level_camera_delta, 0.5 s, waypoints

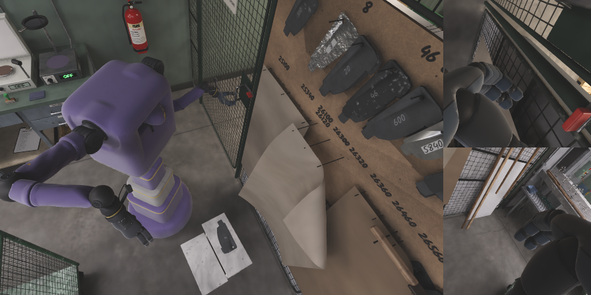R -241 913 249, 1 100 0, 73 -1 -68, 83, tips 17 -11 104, 26 92 107, 7 92 107. L 144 1147 1155, 100 -4 -6, -4 -100 2, 60, tips 16 -2 106, 26 -78 107, 7 -78 107. Camera 2338, 5 83 56, 100 -5 0

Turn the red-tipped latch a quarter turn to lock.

done
